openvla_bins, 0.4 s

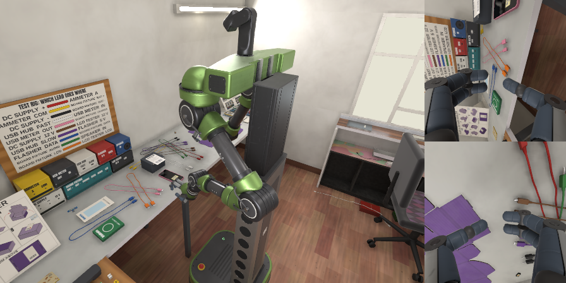R -89 -8 1772, -2 86 50, -86 25 -45, 23, tips 0 -21 129, 12 20 130, -12 20 130. L -198 257 1187, -73 12 67, 35 91 22, 23, tips 0 21 129, 12 -19 130, -12 -19 130. Base. Camera 1757, 2 -86 -50

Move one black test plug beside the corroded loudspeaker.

128 128 130 128 128 128 48 128 128 128 128 128 128 128 128 128 128 127 129 128 128 128 47 128 128 128 128 128 128 128 128 128 149 43 132
